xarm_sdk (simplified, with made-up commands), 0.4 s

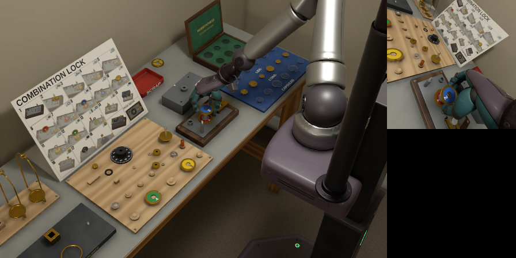R 485 -73 74, -1 3 -100, 86 52 1, 45, tips 15 16 124, 24 76 125, 6 76 125, -10 43 56, -22 42 51. Base. Camera -231 985 1272, 41 -57 -71, -81 -59 0
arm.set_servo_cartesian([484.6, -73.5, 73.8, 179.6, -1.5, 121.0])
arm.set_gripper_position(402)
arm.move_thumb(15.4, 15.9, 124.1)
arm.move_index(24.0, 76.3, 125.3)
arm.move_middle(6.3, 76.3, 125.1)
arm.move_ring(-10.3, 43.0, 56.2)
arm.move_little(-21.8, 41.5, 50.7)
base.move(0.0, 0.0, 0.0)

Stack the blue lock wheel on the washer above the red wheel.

arm.set_servo_cartesian([484.2, -73.1, 71.3, 179.6, -1.4, 121.0])
arm.set_gripper_position(269)
arm.move_thumb(16.7, 33.0, 121.1)
arm.move_index(22.9, 67.0, 124.0)
arm.move_middle(6.3, 67.9, 123.0)
arm.move_ring(-10.4, 43.3, 56.1)
arm.move_little(-21.3, 41.1, 51.6)
base.move(-0.1, 0.0, 0.0)
